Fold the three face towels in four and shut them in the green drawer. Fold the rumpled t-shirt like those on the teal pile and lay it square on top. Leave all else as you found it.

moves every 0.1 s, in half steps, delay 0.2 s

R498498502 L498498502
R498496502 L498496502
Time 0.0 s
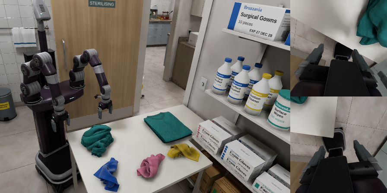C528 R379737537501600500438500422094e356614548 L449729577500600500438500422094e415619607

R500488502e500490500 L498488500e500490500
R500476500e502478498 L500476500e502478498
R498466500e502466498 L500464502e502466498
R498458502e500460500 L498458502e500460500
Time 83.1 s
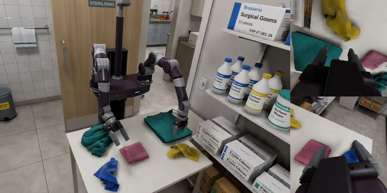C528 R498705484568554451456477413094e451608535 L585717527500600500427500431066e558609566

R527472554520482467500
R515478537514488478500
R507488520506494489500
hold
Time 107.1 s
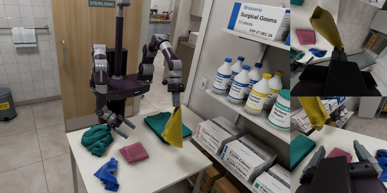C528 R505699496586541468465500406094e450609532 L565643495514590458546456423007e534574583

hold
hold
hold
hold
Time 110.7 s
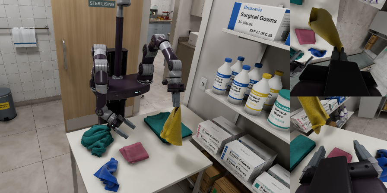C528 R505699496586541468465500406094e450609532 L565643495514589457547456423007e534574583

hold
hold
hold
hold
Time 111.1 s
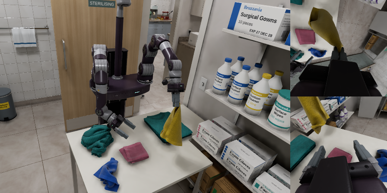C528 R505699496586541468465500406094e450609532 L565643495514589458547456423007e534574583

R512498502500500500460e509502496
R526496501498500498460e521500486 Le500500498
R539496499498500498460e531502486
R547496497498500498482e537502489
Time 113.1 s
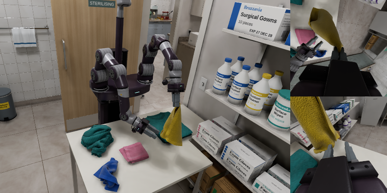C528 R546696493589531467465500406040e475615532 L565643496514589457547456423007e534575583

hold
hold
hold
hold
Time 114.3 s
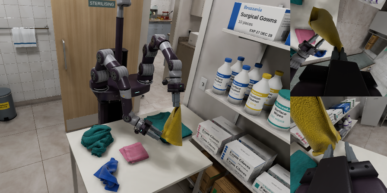C528 R551698493589531467465500406040e478618533 L565643495514589457547456423007e534575583

R518506493
R518504491
R518504491
R518504493
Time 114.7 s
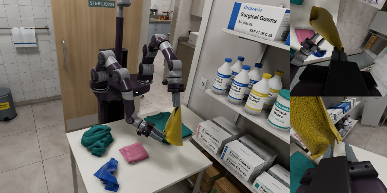C528 R556700491589531467465500406040e481621532 L565643495514589457547456423007e534575583

R513504494
R509502496
hold
hold
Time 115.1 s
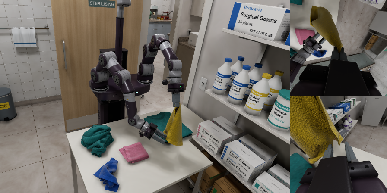C528 R559701489589531467465500406040e482623531 L565643496514589457547456423007e534575583

hold
hold
hold
hold
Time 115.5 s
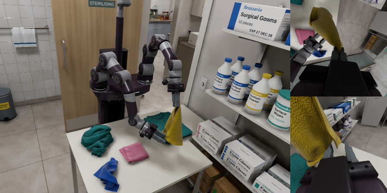C528 R559701489589531467465500406040e482623531 L565643496514589457547456423007e534575583

hold
hold
hold
hold
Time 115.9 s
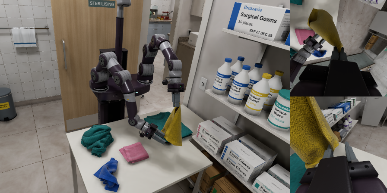C528 R559701489589531467465500406040e482623531 L565643495514589457547456423007e534575583

hold
hold
hold
hold
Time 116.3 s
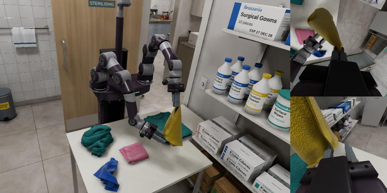C528 R559701489589531467465500406040e482623531 L565643496514589457547456423007e534575583

hold
hold
hold
hold
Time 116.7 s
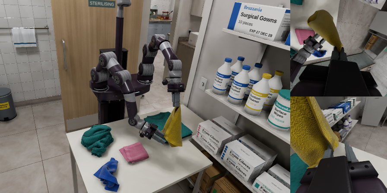C528 R559701489589531467465500406040e482623531 L565643496514589457547456423007e534575583

hold
hold
hold
hold
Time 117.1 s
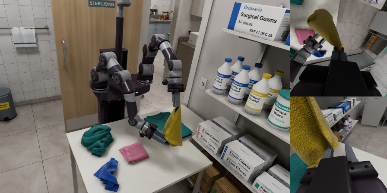C528 R559701489589531467465500406040e482623531 L565643496514589457547456423007e534575583

hold
hold
hold
hold
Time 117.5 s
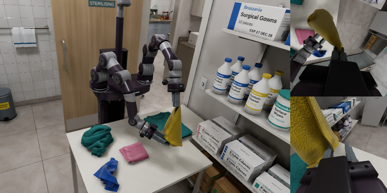C528 R559701489589531467465500406040e482623531 L565643496514589457547456423007e534575583

hold
hold
hold
hold
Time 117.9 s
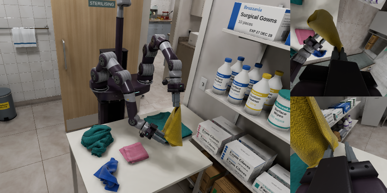C528 R559701489589531467465500406040e482623531 L565643496514589457547456423007e534575583

R504498499
R509500496
R513502494
R513502494
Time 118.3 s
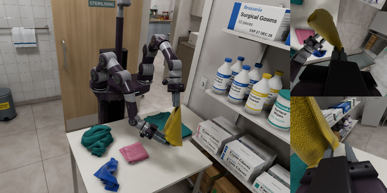C528 R561701488589531467465500406040e483624531 L565643496514589457547456423007e534575583

R511500494
R509500498
hold
R500496500
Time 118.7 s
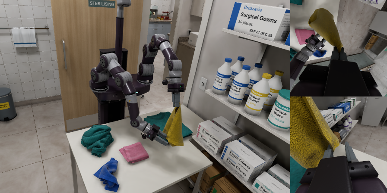C528 R563702487589531467465500406040e484625530 L565643495514589457547456423007e534575583

hold
hold
hold
hold
R500498502500500498460
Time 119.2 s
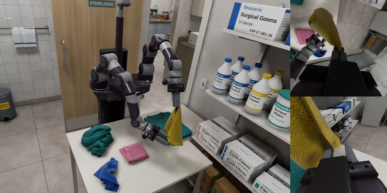C528 R564702486589531467465500406040e484625530 L565643496514589457547456423007e534575583

hold
R498498502
hold
hold
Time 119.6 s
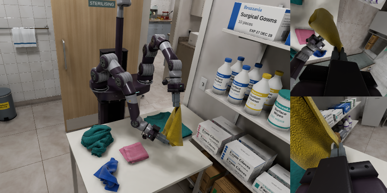C528 R564702486589531467465500406004e484625530 L565643496514589457547456423007e534575583

hold
hold
hold
hold
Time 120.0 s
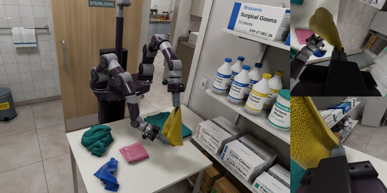C528 R564702486589531467465500406004e484625530 L565643496514589457547456423007e534575583

hold
hold
hold
R493494503495500503500 L499496506501506496500
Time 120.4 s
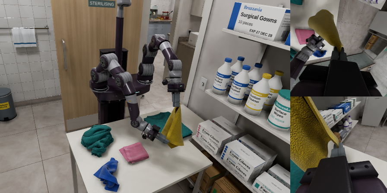C528 R564702486589531467465500406004e484625530 L565643496514589457547456423007e534575583

R487488502493500507500 L500496508503514493500
R482482501488500510500 L500494512506520489500
R475480501486500512500 L501492514507524485500
R473478501486500512500 L501492516507526485500
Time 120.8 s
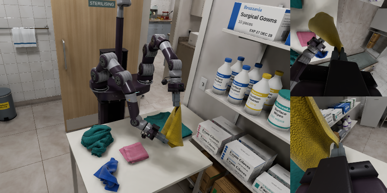C528 R561700486588533465465494406004e483622531 L565643497515590458538456418007e533574584

R476478499486500512500 L501492514509528485500
R476478498485500514500 L501492514509528483500
R476480499487500514500 L501492514507528483500
R475478501487500514500 L501492514507528485500
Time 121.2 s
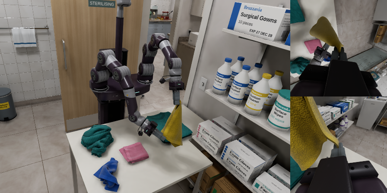C528 R557696486585536462466482408004e481617533 L566642499516590460518458411007e533573585

R476476499486500512500 L501492514509528485500
R474476499486500512500 L501492516509528483500
R473478501485500514500 L501494516507528483500
R473476501485500514500 L501494514507528483500
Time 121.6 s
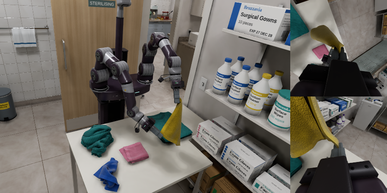C528 R551691486581541458469468410004e476609536 L567640503519591462490463407007e532572588

R473478501485500514500 L501496516507528485500
R473476501485500514500 L501496516509528485500
R473474501485500514500 L501498516509528485500
R471474501483500513500 L501500516508528487500
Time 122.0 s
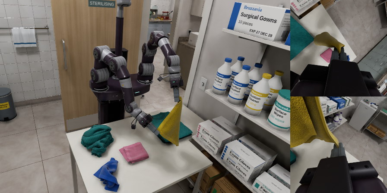C528 R545687486577544453473456414004e474605538 L567640505522590462470470410007e531571590

R469474502483500513500 L501504518508528491500
R467474502485500514500 L500508520510530492500
R467472502485500514500 L502510521510530490500
R467470502483500513500 L500510520510530490500
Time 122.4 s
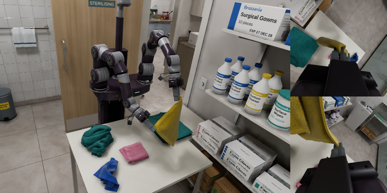C528 R538681486572546448479443421004e468597543 L568641509521591464446480418007e531570592

R467470504483500513500e483472517 L500512522510530490500e499500504
R467472504483500513500e488468512 L500514522510530490500e499502504
R469472502483500513500e490468510 L498514520510530492500e500504502
R469474502485500515500e492470511 L497514518508530491500e499502508
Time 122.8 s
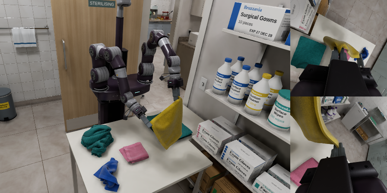C528 R531675487567546442485432429004e464591547 L568644513521592466427491432007e531570594

R471474505485502515500 L497514518508530489500
R471476505483502513500 L495514517510530490500
R473476505483500513500 L493514517510528492500
R473478505483500513500 L493512513510530492500
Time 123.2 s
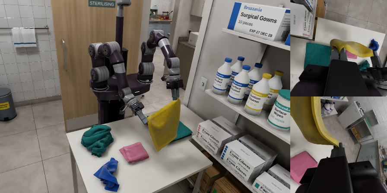C528 R524670487562546436493422437004e461585550 L568648517520593468413501450007e531570595

R475480505485500514500 L492512513509530494500
R477482506485500514500 L492514513509530494500
R477482506485500514500 L492514513509530494500
R477482506483500513500 L492514513509530494500
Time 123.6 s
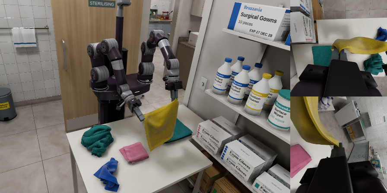C528 R519665488557544431502415447004e458582554 L566651519518594470405509471007e531570595

R478482506483500513500 L492514513509532494500
R478484508485500514500 L494514511509532494500
R478484508485500514500 L494514511509530494500
R478484506485500514500 L493514513509530494500
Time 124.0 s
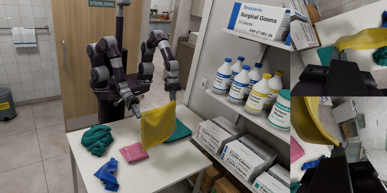C528 R515662489554542427509411456004e456580556 L565654521516595473401514492007e531571595

R478484506486500512500 L492514513509530494500
R483486505488500510500 L494510509507524495500
R489490504491500506500 L495506507505516497500
R493494503 L497504506
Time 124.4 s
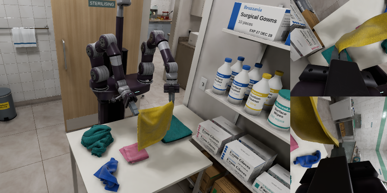C528 R510659490550539422519408466004e455577558 L564658524514596476403519517007e531571594

R497498504498500502500
hold
hold
hold
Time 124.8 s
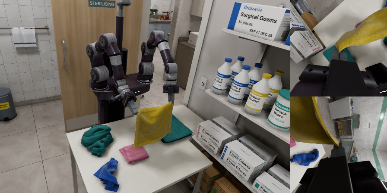C528 R509658491549538421521407469004e455576558 L563658524514596477404519520007e531571594

hold
R496498499e505498497 L502498502
R494498497e506494491 L505498505e502498498
R493498497e505494493 L505498505e501504506
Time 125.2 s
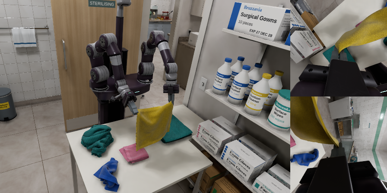C528 R509658490549537421520407469004e455576558 L564658524514596477404519520007e531571594

R492498499500502500500e503496494 L505498505e501504506
R492500499e503496494 L505496505e499500504
R492498499e502498498 L505498507e502496500
R492498499500500498500 L505498507500502500500
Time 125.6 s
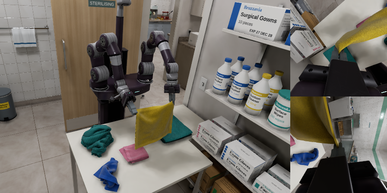C528 R508658489548538421520407468004e456575556 L565658525514596477404519520007e532571595

R493498497 L507498505
R493498497 L507498505
R500498502 L500498502
hold
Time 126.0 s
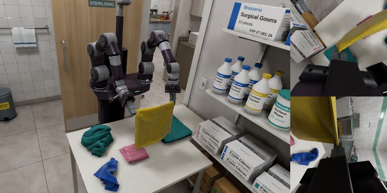C528 R506658488549537421520407468004e456575556 L567658526514596477404519521007e532571595

hold
R498498502
hold
hold
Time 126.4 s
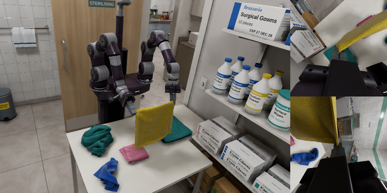C528 R507658489549537421519407468004e456575556 L566658526514596477404519521007e532571595

hold
hold
hold
hold
